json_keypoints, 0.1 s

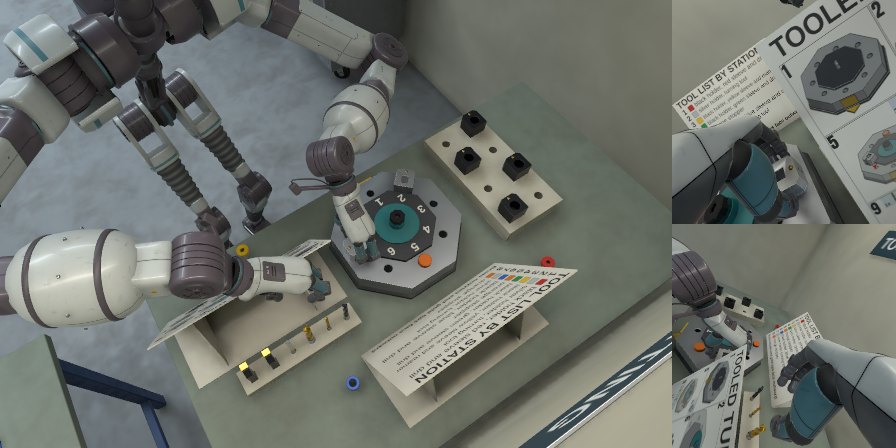R 716 -157 291, 1 0 -100, 64 77 1, 46, tips 21 25 153, 34 91 155, 9 91 155. L 666 60 96, 1 0 -100, -98 21 -1, 52, tips 20 -21 153, 34 -93 155, 10 -94 155. Base. Camera 1031 -276 1164, -37 28 -89, 71 70 -7
{"right": {"points": [714.9, -157.5, 410.9, 694.5, -182.5, 290.7, 736.9, -132.0, 291.1], "thumb": [20.8, 24.8, 153.0], "index": [34.0, 91.1, 155.0], "middle": [9.4, 91.1, 154.7]}, "left": {"points": [664.2, 60.5, 215.6, 630.6, 67.8, 95.1, 701.0, 52.8, 96.1], "thumb": [20.4, -21.1, 153.3], "index": [34.2, -93.1, 154.6], "middle": [9.6, -93.9, 154.9]}, "base": [0.0, 0.0, 0.000]}

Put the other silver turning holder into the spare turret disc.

{"right": {"points": [715.0, -157.3, 411.2, 694.6, -182.3, 291.0, 737.0, -131.8, 291.4], "thumb": [21.0, 24.5, 153.3], "index": [33.9, 91.6, 155.2]}, "left": {"points": [664.2, 60.6, 215.8, 626.7, 68.7, 95.2, 704.9, 52.0, 96.3], "thumb": [21.4, -17.2, 153.2], "index": [34.2, -97.6, 154.6], "middle": [9.6, -98.1, 154.8]}, "base": [0.1, 0.0, 0.000]}
